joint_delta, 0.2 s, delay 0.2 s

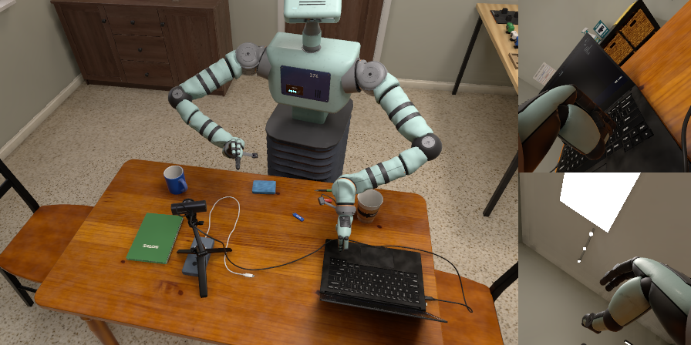R joints 59 58 -85 117 74 89 -75, 501 -99 332, 90 44 1, -1 1 100, 48, tips 12 9 104, 18 69 105, 3 70 106. L joints 52 59 -73 105 32 -81 122, 540 271 80, 24 8 -97, -92 -31 -26, 0, tips 18 -37 68, 15 -40 104, 6 -37 63. Torso joints 266. Base. Camera 1311 330 1151, -66 -29 -69, -37 93 -4

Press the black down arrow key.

R500500500500499500500501t500500500i500500500m500500500 L471456491430440537510500t501500501i500499501m500500500 B500500500
